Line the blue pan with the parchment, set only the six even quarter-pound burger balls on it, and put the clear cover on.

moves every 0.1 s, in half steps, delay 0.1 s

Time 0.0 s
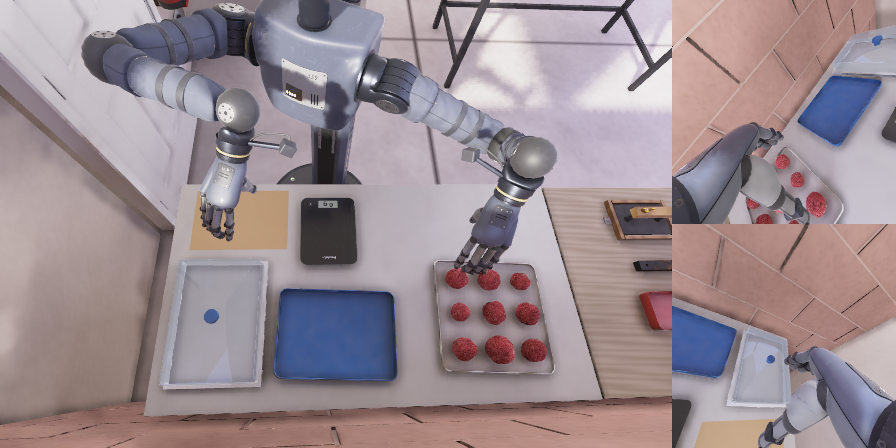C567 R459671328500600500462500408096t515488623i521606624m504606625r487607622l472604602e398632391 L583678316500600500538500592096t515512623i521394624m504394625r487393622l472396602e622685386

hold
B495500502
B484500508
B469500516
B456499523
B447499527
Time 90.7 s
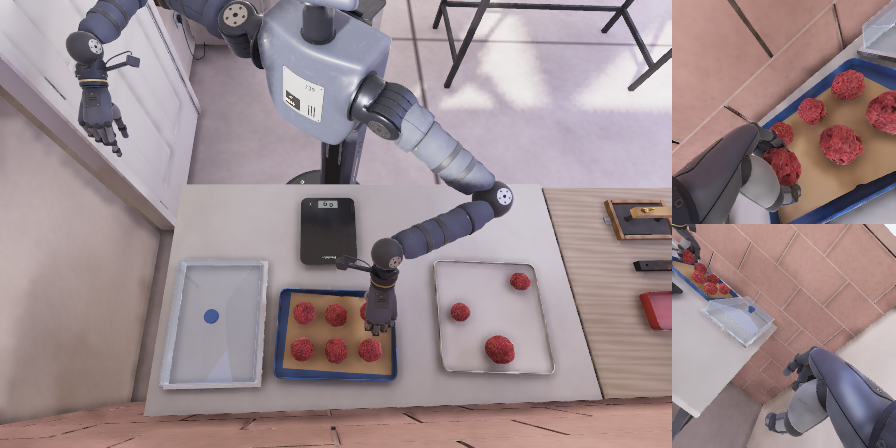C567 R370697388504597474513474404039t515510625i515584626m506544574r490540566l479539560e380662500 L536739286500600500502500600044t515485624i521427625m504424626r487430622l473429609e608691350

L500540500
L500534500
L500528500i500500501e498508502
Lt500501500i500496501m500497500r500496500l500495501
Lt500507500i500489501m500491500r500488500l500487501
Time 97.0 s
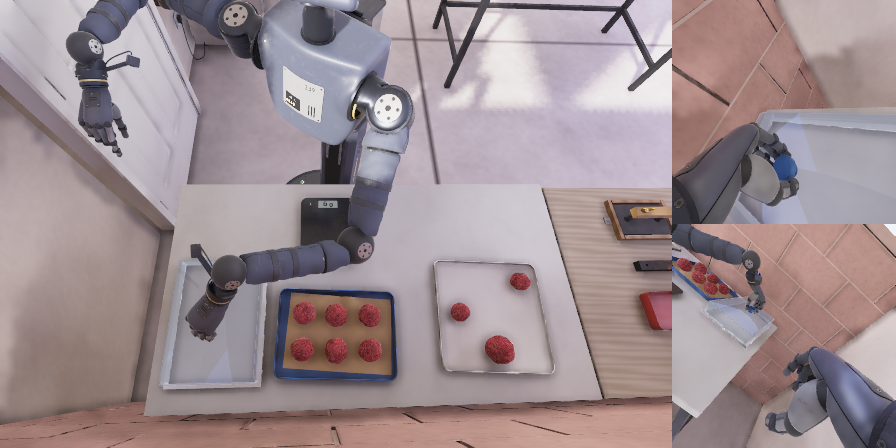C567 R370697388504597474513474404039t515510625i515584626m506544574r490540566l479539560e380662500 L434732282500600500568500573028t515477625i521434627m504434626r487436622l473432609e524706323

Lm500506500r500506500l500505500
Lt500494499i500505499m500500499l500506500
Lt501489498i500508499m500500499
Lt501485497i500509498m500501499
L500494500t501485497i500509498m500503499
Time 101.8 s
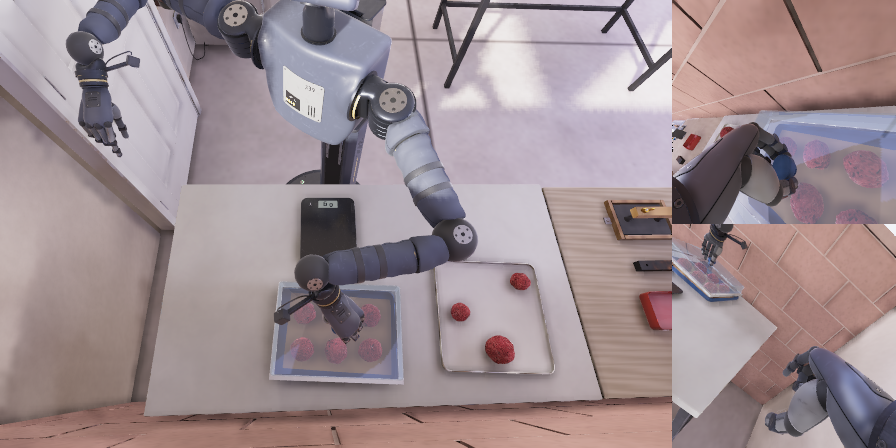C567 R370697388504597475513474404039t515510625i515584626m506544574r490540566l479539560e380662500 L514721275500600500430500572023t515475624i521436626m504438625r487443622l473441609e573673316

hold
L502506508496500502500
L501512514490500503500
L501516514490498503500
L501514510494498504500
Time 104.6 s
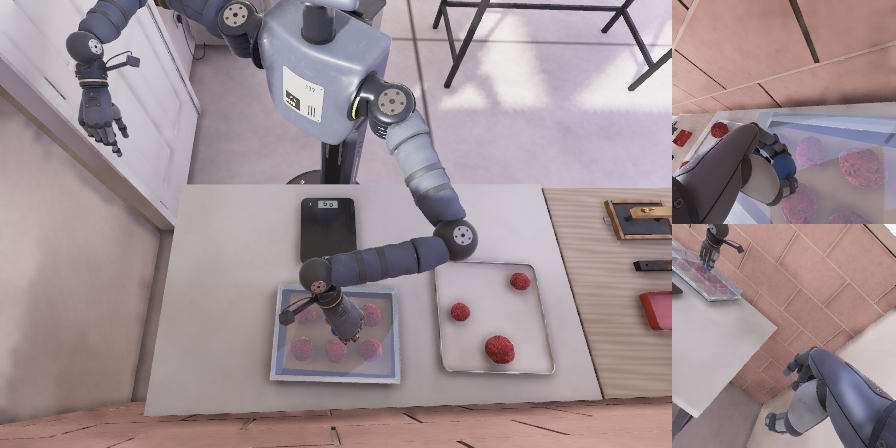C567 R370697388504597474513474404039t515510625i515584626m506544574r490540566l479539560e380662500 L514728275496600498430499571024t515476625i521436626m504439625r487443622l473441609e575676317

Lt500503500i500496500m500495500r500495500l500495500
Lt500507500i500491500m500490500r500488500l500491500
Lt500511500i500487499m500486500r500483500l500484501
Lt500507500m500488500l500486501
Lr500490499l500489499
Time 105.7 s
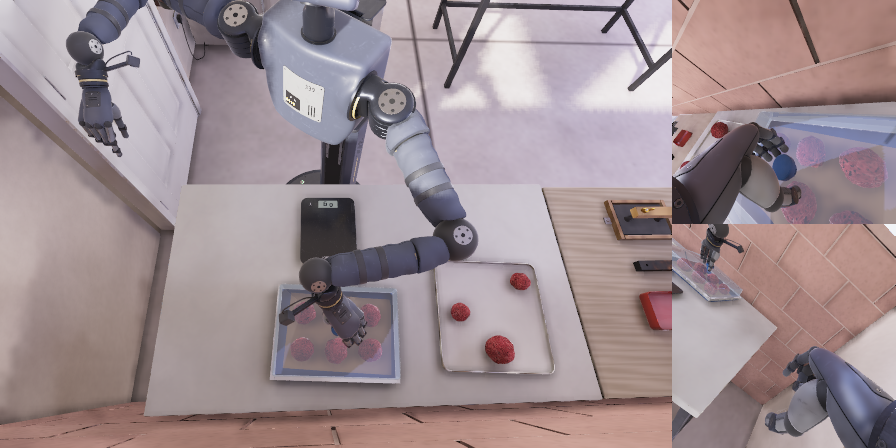C567 R370697388504597474513474404039t515510625i515584626m506544574r490540566l479539560e380662500 L514727275497600498430499571051t515486624i521421625m504421625r487420621l473418609e575676317

L504434502
L512428509t500508500i500492500m500492500r500492500l500492500e514470503
L525428517t500510500i500490500m500490500r500490500
L543434526
L560444535e558472529
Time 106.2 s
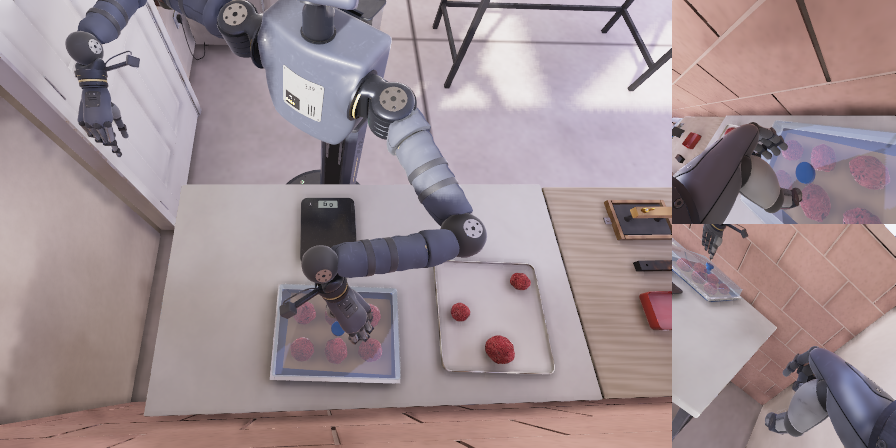C567 R370697388504597474513474404039t515510625i515584626m506544574r490540566l479539560e380661500 L517711277496600498430499571063t515492625i521414625m504414625r487414621l473411609e578669318

Re500502500 L566450540l500498500e562462536
Re500504500 L562454540e558460539
L548464533e546472535
L533476522e531480526
L519488511e515486515
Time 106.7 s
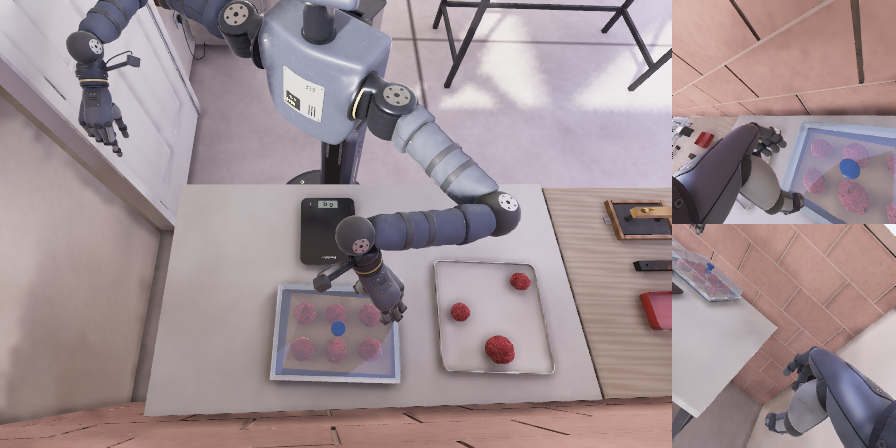C567 R370697388504597475513474404039t515510625i515584626m506544574r490540566l479539560e380662500 L533697286496600498430499571070t515496624i521411625m504411625r487410621l473410609e593661327

L508496504
hold
hold
hold
hold
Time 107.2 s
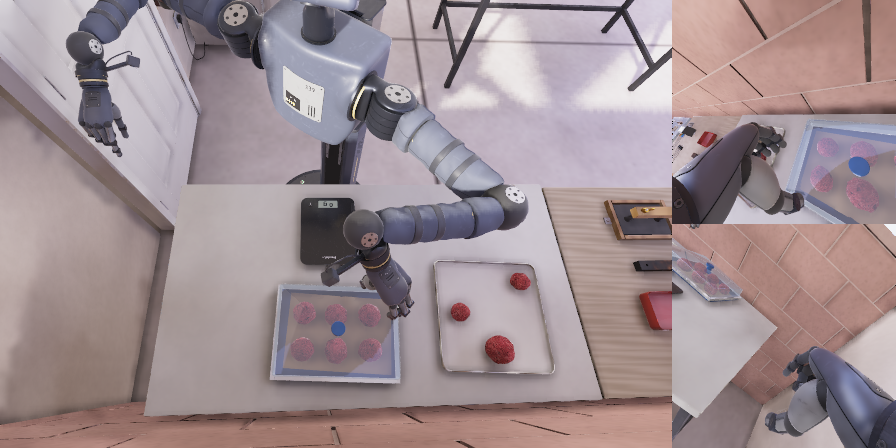C567 R370697388504597475513474404039t515510625i515584626m506544574r490540566l479539560e380662500 L535696288496600498430499571070t515496624i521411625m504411625r487410621l473410609e596659329

hold
hold
hold
hold
hold
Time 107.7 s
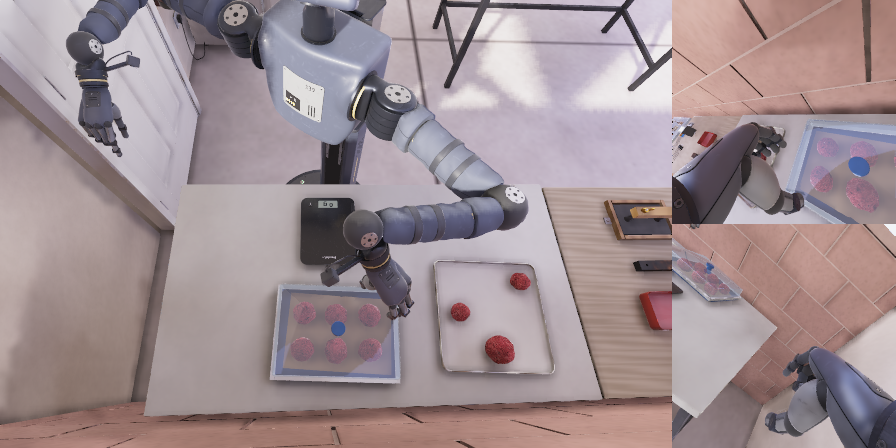C567 R370697388504597474513474404039t515510625i515584626m506544574r490540566l479539560e380662500 L535696288496600498430499571070t515496624i521411625m504411625r487410621l473410609e596659329

done
